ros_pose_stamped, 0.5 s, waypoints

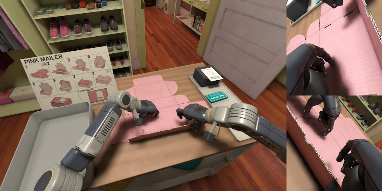R 432 -34 57, 13 8 -99, 84 52 15, 29, tips 15 17 107, 16 77 107, 6 44 75, -10 40 66, -22 39 60. L 512 120 16, 1 0 -100, -32 95 0, 44, tips 13 -7 123, 15 -88 124, 6 -44 74, -10 -40 66, -22 -39 60. Base. Camera 154 184 584, 68 -8 -73, -18 -98 -5
right_pose: {position: {x: 0.4324, y: -0.0343, z: 0.0570}, orientation: {x: 0.488, y: 0.870, z: 0.064, w: 0.037}}
right_gripper: {position: 0.0287}
right_thumb: {thumb_x: 0.0153, thumb_y: 0.0169, thumb_z: 0.1065}
right_index: {index_x: 0.0162, index_y: 0.0772, index_z: 0.1075}
right_middle: {middle_x: 0.0059, middle_y: 0.0438, middle_z: 0.0746}
right_ring: {ring_x: -0.0100, ring_y: 0.0400, ring_z: 0.0657}
right_little: {little_x: -0.0215, little_y: 0.0390, little_z: 0.0597}
left_pose: {position: {x: 0.5121, y: 0.1201, z: 0.0161}, orientation: {x: -0.161, y: 0.987, z: 0.001, w: 0.005}}
left_gripper: {position: 0.0438}
left_thumb: {thumb_x: 0.0133, thumb_y: -0.0070, thumb_z: 0.1232}
left_index: {index_x: 0.0152, index_y: -0.0877, index_z: 0.1239}
left_middle: {middle_x: 0.0059, middle_y: -0.0439, middle_z: 0.0743}
left_ring: {ring_x: -0.0101, ring_y: -0.0404, ring_z: 0.0662}
left_little: {little_x: -0.0215, little_y: -0.0395, little_z: 0.0596}
base: {forward: 0.0000, left: 0.0000, turn_left: 0.000}

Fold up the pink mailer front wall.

right_pose: {position: {x: 0.4281, y: -0.0954, z: 0.0347}, orientation: {x: 0.444, y: 0.892, z: 0.076, w: 0.039}}
right_gripper: {position: 0.0288}
right_thumb: {thumb_x: 0.0159, thumb_y: 0.0164, thumb_z: 0.1059}
right_index: {index_x: 0.0162, index_y: 0.0774, index_z: 0.1075}
right_ring: {ring_x: -0.0101, ring_y: 0.0398, ring_z: 0.0659}
right_little: {little_x: -0.0211, little_y: 0.0397, little_z: 0.0594}
left_pose: {position: {x: 0.5118, y: 0.1207, z: 0.0143}, orientation: {x: -0.160, y: 0.987, z: 0.001, w: 0.005}}
left_gripper: {position: 0.0478}
left_thumb: {thumb_x: 0.0153, thumb_y: -0.0033, thumb_z: 0.1231}
left_index: {index_x: 0.0148, index_y: -0.0887, index_z: 0.1237}
left_middle: {middle_x: 0.0060, middle_y: -0.0440, middle_z: 0.0744}
left_little: {little_x: -0.0213, little_y: -0.0395, little_z: 0.0597}
base: {forward: 0.0001, left: 0.0001, turn_left: 0.000}
